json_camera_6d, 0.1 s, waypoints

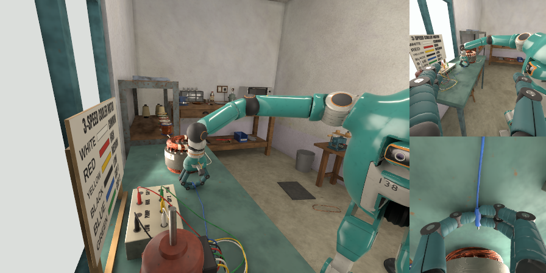R -44 201 730, -7 91 40, -92 9 -39, 6, tips 0 -12 130, 12 10 130, -12 11 131. L 418 61 181, -50 -20 84, 87 -9 49, 126, tips 0 75 145, 12 -74 147, -12 -74 147. Camera 405, 3 -96 -29
{"right": {"position": [-0.044, 0.201, 0.730], "rotation": [0.390, 0.393, -0.833, -0.918, 0.094, -0.385], "gripper": 0.006, "thumb": [0.000, -0.012, 0.130], "index": [0.012, 0.010, 0.130], "middle": [-0.012, 0.011, 0.131]}, "left": {"position": [0.418, 0.061, 0.181], "rotation": [0.020, -0.976, -0.216, 0.866, -0.092, 0.492], "gripper": 0.126, "thumb": [0.000, 0.075, 0.145], "index": [0.012, -0.074, 0.147], "middle": [-0.012, -0.074, 0.147]}}

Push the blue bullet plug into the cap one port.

{"right": {"position": [-0.044, 0.201, 0.732], "rotation": [0.387, 0.394, -0.833, -0.919, 0.093, -0.383], "gripper": 0.000, "thumb": [0.000, -0.008, 0.127], "index": [0.012, 0.007, 0.128], "middle": [-0.012, 0.008, 0.129]}, "left": {"position": [0.418, 0.060, 0.181], "rotation": [0.019, -0.976, -0.216, 0.866, -0.092, 0.492], "gripper": 0.126, "thumb": [0.000, 0.075, 0.145], "index": [0.012, -0.074, 0.147], "middle": [-0.012, -0.074, 0.147]}}
